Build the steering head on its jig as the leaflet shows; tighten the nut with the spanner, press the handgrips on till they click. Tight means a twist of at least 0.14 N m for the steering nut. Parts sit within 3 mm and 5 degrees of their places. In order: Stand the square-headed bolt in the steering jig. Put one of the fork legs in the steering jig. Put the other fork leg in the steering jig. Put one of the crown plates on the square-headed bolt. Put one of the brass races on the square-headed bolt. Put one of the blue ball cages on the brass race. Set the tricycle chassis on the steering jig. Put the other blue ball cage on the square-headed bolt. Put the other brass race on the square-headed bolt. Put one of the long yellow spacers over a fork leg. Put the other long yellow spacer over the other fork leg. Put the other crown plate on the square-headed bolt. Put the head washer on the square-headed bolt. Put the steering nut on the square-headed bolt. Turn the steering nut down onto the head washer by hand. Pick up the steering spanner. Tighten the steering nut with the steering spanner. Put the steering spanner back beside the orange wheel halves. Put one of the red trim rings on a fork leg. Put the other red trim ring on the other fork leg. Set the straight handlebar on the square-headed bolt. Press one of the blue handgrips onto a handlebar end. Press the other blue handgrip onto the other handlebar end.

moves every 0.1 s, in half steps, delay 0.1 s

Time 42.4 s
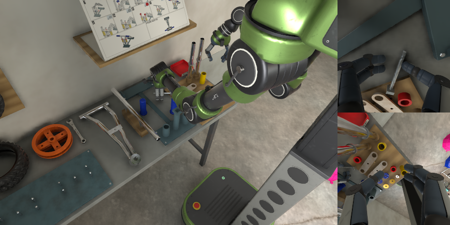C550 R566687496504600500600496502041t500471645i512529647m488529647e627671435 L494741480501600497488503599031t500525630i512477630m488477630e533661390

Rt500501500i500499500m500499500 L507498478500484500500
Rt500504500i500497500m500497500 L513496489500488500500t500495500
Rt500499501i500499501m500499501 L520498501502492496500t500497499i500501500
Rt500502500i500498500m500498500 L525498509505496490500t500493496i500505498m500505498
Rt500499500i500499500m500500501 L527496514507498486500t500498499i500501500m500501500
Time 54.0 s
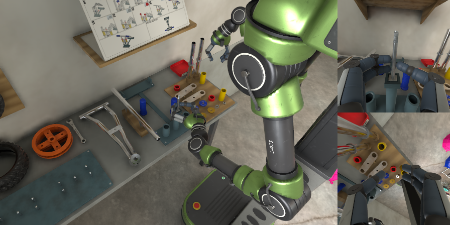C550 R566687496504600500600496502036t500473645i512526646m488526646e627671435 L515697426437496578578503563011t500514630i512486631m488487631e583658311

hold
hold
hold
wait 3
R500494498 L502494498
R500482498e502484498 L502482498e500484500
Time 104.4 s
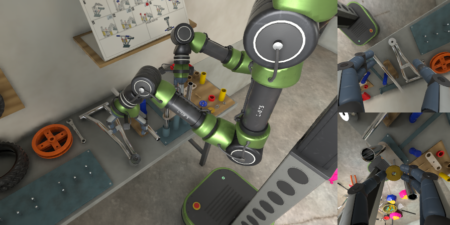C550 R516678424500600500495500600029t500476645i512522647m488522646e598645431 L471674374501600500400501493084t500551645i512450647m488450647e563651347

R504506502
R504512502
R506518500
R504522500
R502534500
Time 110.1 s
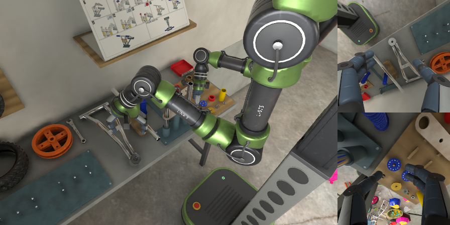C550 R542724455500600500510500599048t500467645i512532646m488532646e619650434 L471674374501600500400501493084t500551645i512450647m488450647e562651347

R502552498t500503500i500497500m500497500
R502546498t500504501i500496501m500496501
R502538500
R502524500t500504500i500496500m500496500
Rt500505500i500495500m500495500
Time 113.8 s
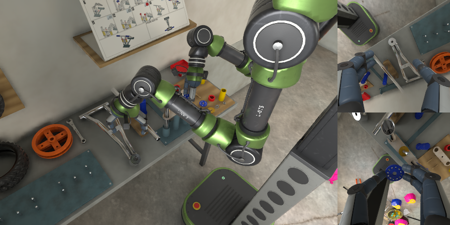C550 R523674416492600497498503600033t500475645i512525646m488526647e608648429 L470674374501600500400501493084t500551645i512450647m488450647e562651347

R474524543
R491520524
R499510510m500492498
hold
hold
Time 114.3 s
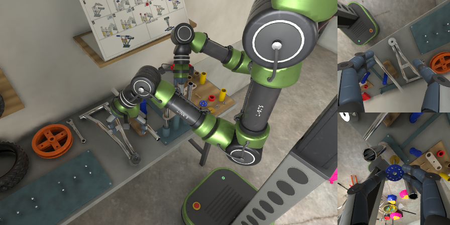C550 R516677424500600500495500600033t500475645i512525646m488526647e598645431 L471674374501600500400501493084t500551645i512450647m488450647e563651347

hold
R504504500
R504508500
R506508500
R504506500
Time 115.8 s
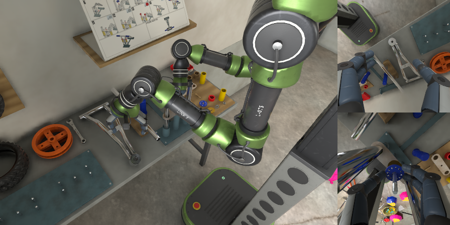C550 R516695424500600500495500600033t500475645i512525646m488526647e601646431 L471674374501600500400501493084t500551645i512450647m488450647e562651347

R502524500t500502500i500498500m500498500
Rt500499500i500501500m500501500
Rt500498500i500502500m500503500
Rt500497500i500504500m500504500
Rt500496500i500505500m500505501
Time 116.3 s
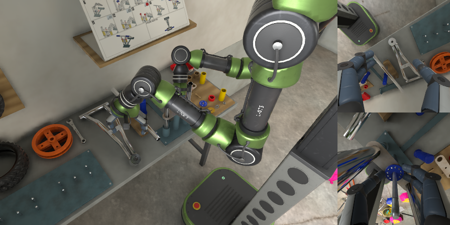C550 R516700424499600500495500600036t500473645i512526647m488526646e602646431 L471674374501600500400501493084t500551645i512450647m488450647e562651347

Rt500496500m500506501
Rm500507501
Rt500498500
Rm500507501
hold
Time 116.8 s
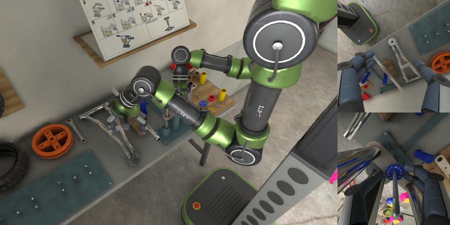C550 R516700424499600500495500600046t500468645i512531647m488530646e602646431 L471674374501600500400501493084t500551645i512450647m488450647e562651347

Rm500506501
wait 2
R504478500500500500500 L495514510506494504500
R504450500500502500500 L489530521514488507500
R502414500m500500501 L480550533521480511500
R502390500500504500500m500497500 L476562541529474514500
R502384498500506500500m500496499 L473572547531472514500
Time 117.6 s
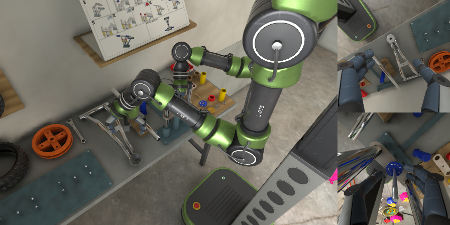C550 R516694424499600500496500600048t500468645i512531647m488535647e601646431 L468678377497600506401498488084t500551645i512450647m488450647e563651346

R502392496500510500500m500497499 L471576548533472516500
R500410492500522500500 L469576550533472516500
R499428488500534500500 L469576550533470516500
R505442488500544500500 L469576550535470516500
R514452493502550500500 L471576548535470516500
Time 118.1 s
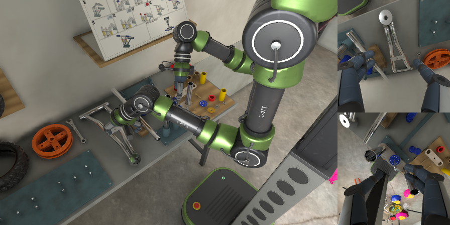C550 R516674423499600501507500600047t500468645i512531647m488532647e599645431 L462693387485595526406494467084t500551645i512450647m488450647e566651345

R528462500502550500500 L471576548533472516500
R540468508500550500500 L473572547531472516500
R549476517500550500500 L478560541527476514500
R559482523500552500500 L484546533521482511500
R569488528500552500500 L491526520
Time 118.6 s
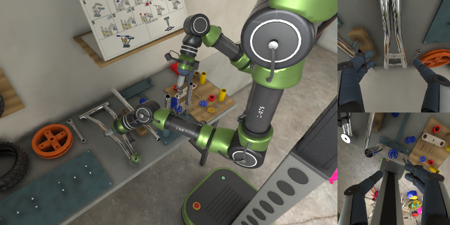C550 R521666423500600501540499591047t500468645i512531647m488532647e606648430 L455708397469585542415495447084t500551645i512450647m488450647e564651345

R576492530500550500500
R582498535500550500500 L500502502502498502500
R586502537500550500500
R590508539500550498500
R592510539500550498500
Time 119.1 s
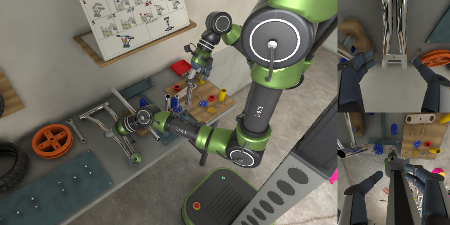C550 R536665430500600501570499571047t500468645i512531647m488532647e622651429 L453712400464582545418495443084t500551645i512450647m488450647e563651345

R590514537500550500500
R588516533500550500500
R576516528500544500500
R563514522500536500500
R539510512500524500500
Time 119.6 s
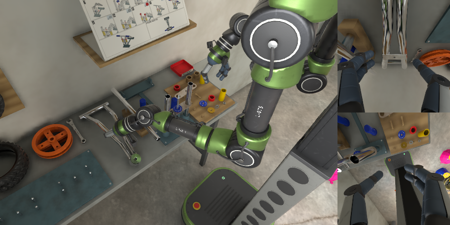C550 R553668437501600500590499543047t500468645i512531647m488532647e643651424 L453712400464582545418495443084t500551645i512450647m488450647e563651345

hold
hold
hold
hold
L494516508500498500500t500499500i500501500m500501500
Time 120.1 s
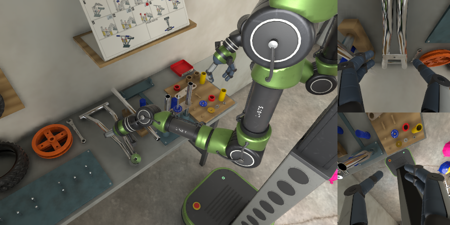C550 R558669439501600500594499533047t500468645i512531647m488532647e649650422 L453712400464582545418495443084t500551645i512450647m488450647e563651345

L485534515
L477552525
L472560530
L472564532
L472564534t500496500i500504500m500504500
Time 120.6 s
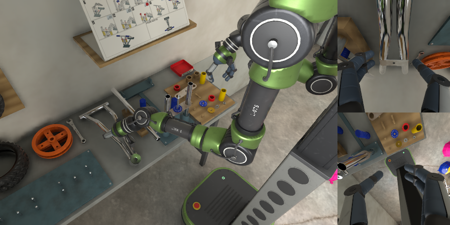C550 R558669439501600500594499533047t500468645i512531647m488532647e649650422 L450719403464582545418495443083t500551645i512450647m488451647e557651348

L476556531t500495500i500505500m500505500
L481546525t500495500
L489528515t500495500i500505500m500505500
L496514508t500495500i500505500m500505500
Lt500495500i500505500m500505500
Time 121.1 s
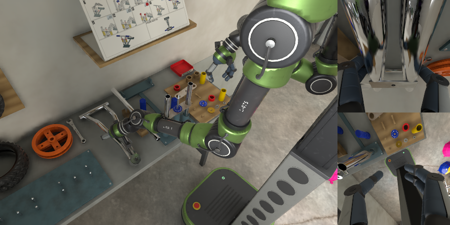C550 R558669439501600500594499533047t500468645i512531647m488532647e649650422 L445730409464582545418495443073t500545645i512455647m488455647e548651353

Lt500495500i500505500m500505500
Lt500495500i500505500m500505500
Lt500495500i500505500m500505500
Lt500495500i500505500m500505500
Lt500495500i500505500m500505500
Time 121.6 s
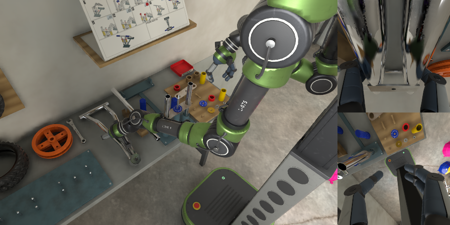C550 R558669439501600500594499533047t500468645i512531647m488532647e649650422 L445731410464582545418495443058t500538645i512462647m488463647e547651354

Lt500495500i500505500m500505500
Lt500495500i500505500m500505500
Lt500495500i500505500m500505500
Lt500495500i500505500m500505500
Lt500495500i500505500m500505500
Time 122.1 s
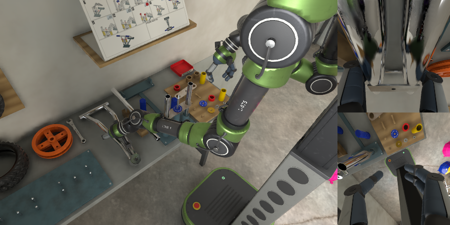C550 R558669439501600500594499533047t500468645i512531647m488532647e649650422 L445731410464582545418495443044t500531646i512469647m488470647e547651354

Lt500495500i500505500m500505500
Lt500495500i500505500m500505500
Lt500495500i500505500m500505500
Lt500495500i500505500m500505500
Lt500501500i500505500m500505500
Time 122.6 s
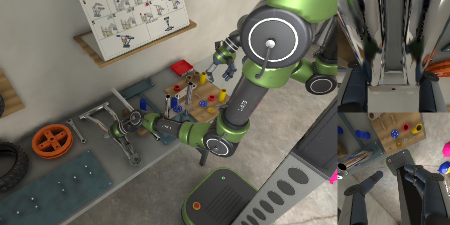C550 R558669439501600500594499533047t500468645i512531647m488532647e649650422 L445731410464582545418495443030t500523646i512476647m488477647e547651354

Li500505500m500505500
Lt500495499i500503499m500503499
Lt500485495i500507497m500507497
Lt500477491i500511495m500513495
Lt500480491i500512495m500514495
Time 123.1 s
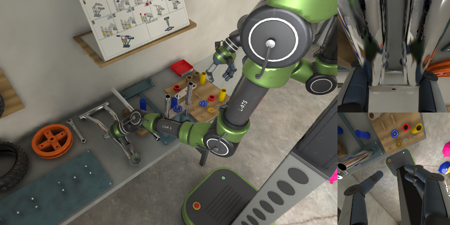C550 R558669439501600500594499533047t500468645i512531647m488532647e649650422 L445731410464582545418495443020t500520645i512483646m488482646e547651354

Lt500486494i500510497
Lt500489496m500512496
L502494500t500490497i500506499
L502482498
L502470496
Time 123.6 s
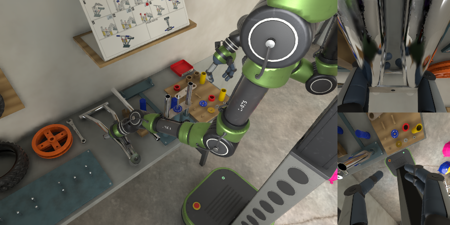C550 R558669439501600500594499533047t500468645i512531647m488532647e649650422 L445731410464582545418496442008t500512641i512488643m488486643e547651354

L502460496
L504458496
L506462496
hold
hold
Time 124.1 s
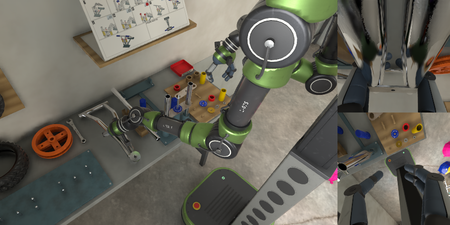C550 R558669439501600500594499533047t500468645i512531647m488532647e649650422 L445725409464582544418495443008t500513642i512488643m488486643e550651352

hold
hold
L502472502502498502500
L504446506502496502500
L511412515502494500500
L521388523498494498500
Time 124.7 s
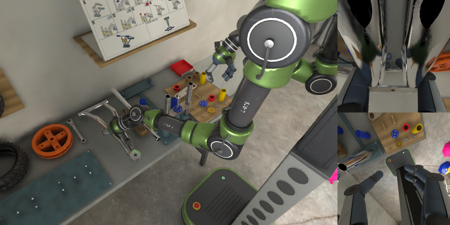C550 R558669439501600500594499533047t500468645i512531647m488532647e649650422 L445722409463582544419495442008t500513642i512488643m488486643e551652352

L534376532494494496500
L546374541490496491500
L559378547489498489500
L567384552487498487500
L577392557485500485500
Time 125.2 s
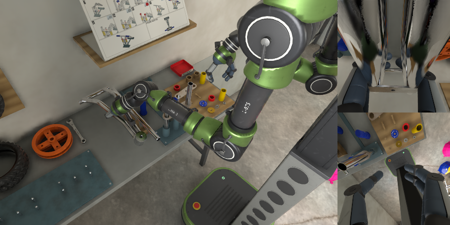C550 R558669439501600500594499533047t500468645i512531647m488532647e649650422 L451699416464585539421495439008t500513642i512488643m488486643e553652351

L583400561483500483500
L588412569481500483500
L592422575481500483500
L595438584483502483500
L597454590483502483500
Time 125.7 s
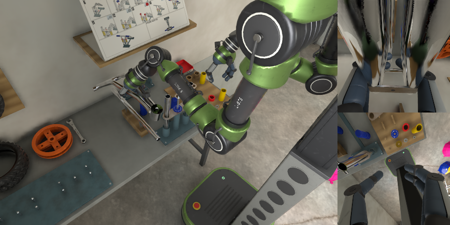C550 R558669439501600500594499533047t500468645i512531647m488532647e649650422 L467681428473592528421496439008t500512641i512488643m488486643e548651357

L595478596487504483500
L588500599489504485500
L575526596495504490500
L561542588500502492500
L542546563
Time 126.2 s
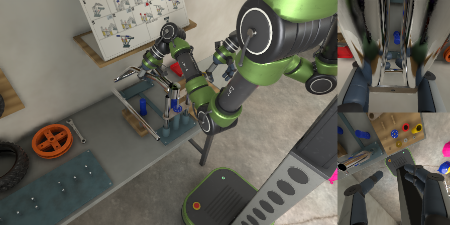C550 R558669439501600500594499533047t500468645i512531647m488532647e649650422 L485678447484597520419498441008t500512641i512488643m488486643e544649371

L526540538
L511524517
hold
hold
hold
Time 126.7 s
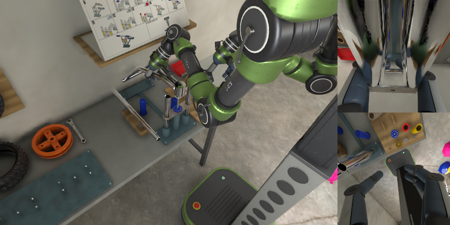C550 R558669439501600500594499533047t500468645i512531647m488532647e649650422 L491686456486597520419501441008t500512641i512488643m488486643e543648376

hold
L504500498502502500500
L504506498502504500500
hold
L502502496
L502502496
